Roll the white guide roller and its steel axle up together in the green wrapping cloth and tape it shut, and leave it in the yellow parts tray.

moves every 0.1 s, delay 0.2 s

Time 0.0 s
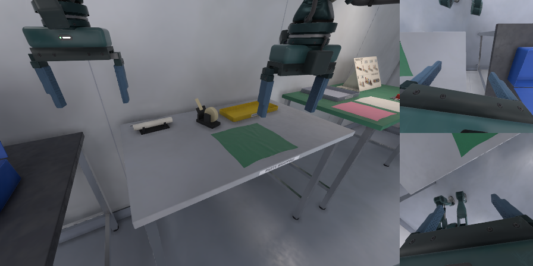C531 R549536335501600500598499522110e600489280 L447530332500600501403500477110e414487265 E487530

hold
B501499500
B502497500
B504494501
B506490501
B509487501
B511484502
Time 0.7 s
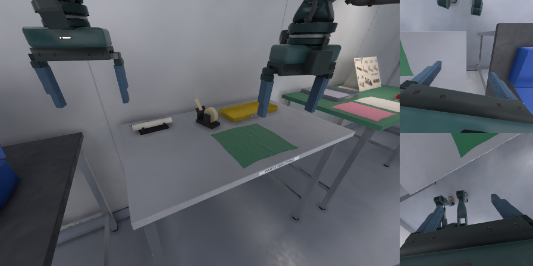C531 R549536335501600500598499522110e601489281 L447529332500600501403500477110e415487266 E487530

B513481502
B514478502
B516475502
B518473503
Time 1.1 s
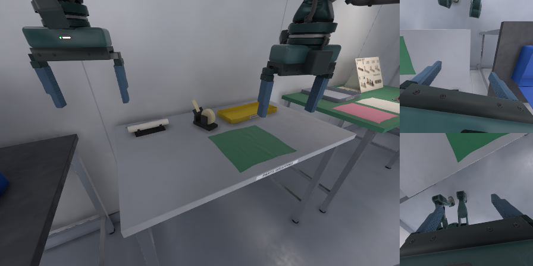C531 R549536335501600500598499522110e601489282 L447529332500600501403500477110e415487266 E487530

B519471503
B521469503
B522467504
B523465504
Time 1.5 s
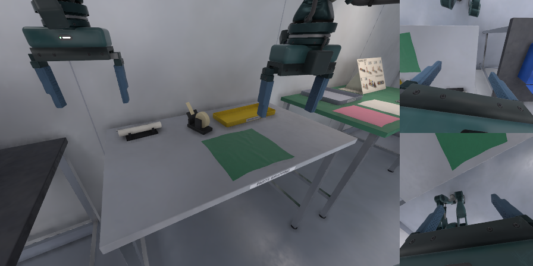C531 R549536335501600500598499522110e601489282 L447530332500600501403500477110e416487267 E487530

B524463504
B525463504
B526462504
B526461504
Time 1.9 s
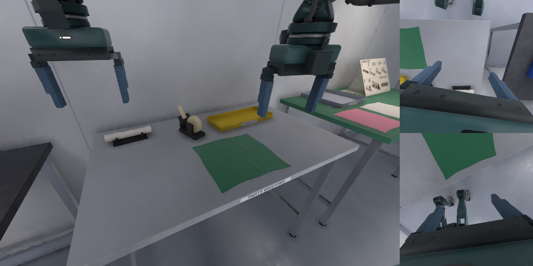C531 R549536335501600500598499522110e602489283 L447529332500600501403500477110e416487267 E487530

B526460504
B526460504
B526460504
B526461504
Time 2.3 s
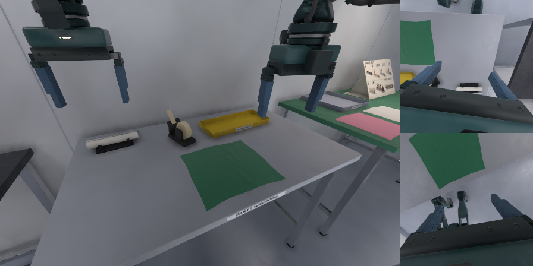C531 R549536335501600500598499522110e602489282 L447529332500600501403500477110e416487267 E487530

B526462504
B525462504
B524464504
B523465503
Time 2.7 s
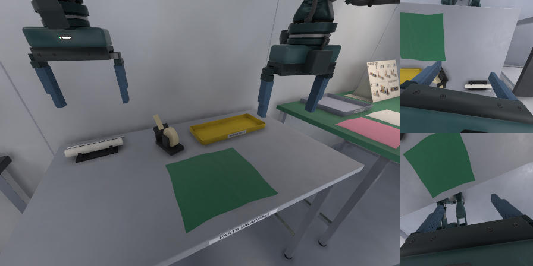C531 R549536335501600500598499522110e602489282 L447529332500600501403500477110e416487267 E487530

B522467503
B521469503
B519471503
B518473503
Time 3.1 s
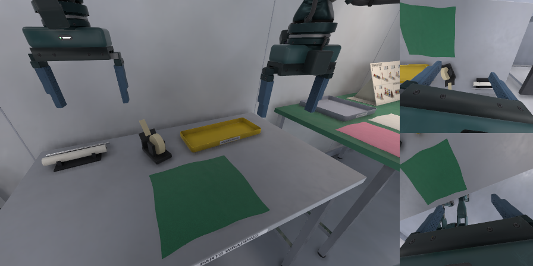C531 R549536335501600500598499522110e601489282 L447530332500600500403500477110e415487267 E487530

B516475503
B515478502
B512481502
B510484502
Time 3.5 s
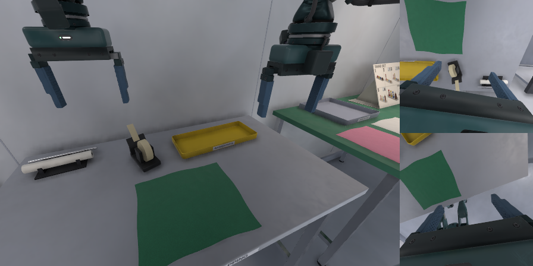C531 R549536335501600500598499522110e601489281 L447530332500600500403500477110e415487266 E487530

B508487502
B507491501
B505494500
hold
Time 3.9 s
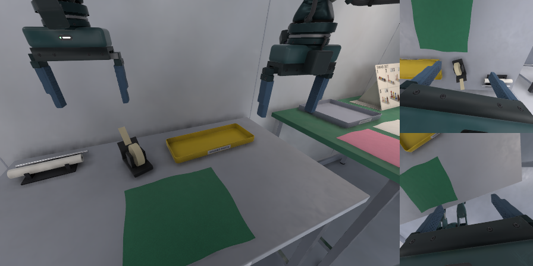C531 R549536335501600500598499522110e600489281 L447529332500600500403500477110e414487266 E487530

hold
hold
hold
hold
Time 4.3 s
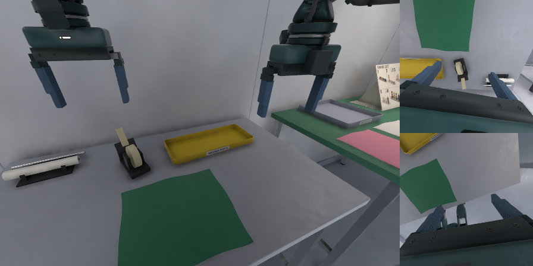C531 R549536335501600500598499522110e600489280 L447529332500600501403500477110e414487265 E487530

E503502
E521515
E548534
E572551
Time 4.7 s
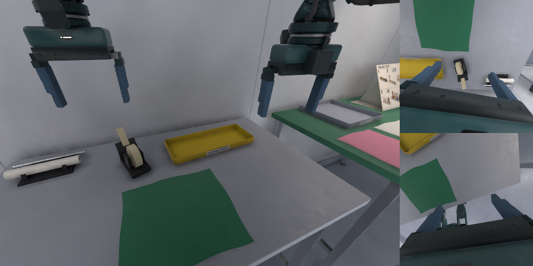C532 R551535334501600500598499520110e601489279 L449529333500600501402500479110e415487267 E488531

E577555
E560543
hold
hold
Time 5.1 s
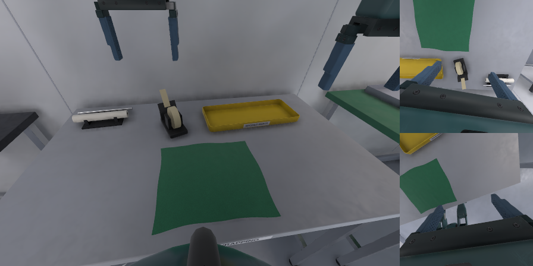C544 R578532317501600500600499491110e611485250 L481525346500600500400500508110e429483292 E505543

hold
hold
hold
hold
L493505505500494499460
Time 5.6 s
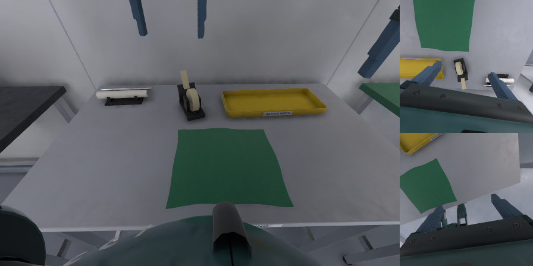C546 R583531314501600500599499486110e611484244 L487525347500600500401500513110e432482296 E508545

L485511511500488499460
L473519520500479498460
L465524526501472497460
L459528529501467497465e471520508
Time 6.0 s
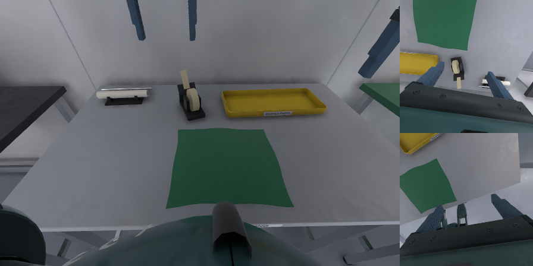C546 R583531314501600500599499486110e611484244 L481529352502600501400502496089e428484297 E508545

L459528530501467497500e471525511
L460529530502468497500e474525510
L461527529502469497500e478522507
L467522524502474498500e484519505
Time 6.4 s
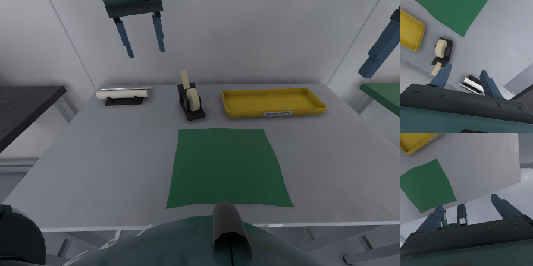C546 R583531314501600500599499486110e611484244 L463541364506600504414507450058e416494301 E508545

L472519521502478499500e487518505
L470520522502476499500
L464524527503471498500e488519505
L459528530503468498500e490521507
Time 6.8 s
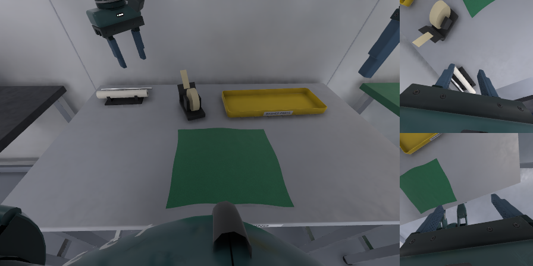C546 R583531314500600500599499486110e611484244 L449550374506599509439511422054e410502303 E508545

L458529531503467499500e494520506
L458528530504467500500e498520509
L461526528504470500500e500521509
L469520522503476499500
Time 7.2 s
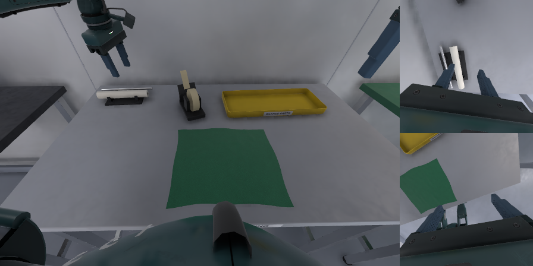C546 R583531314501600500599499486110e611484244 L431563387502599516483516403054e408511307 E508545

L479514515502484500500
L490506508502492500500
L497501503501498500500
L500499500
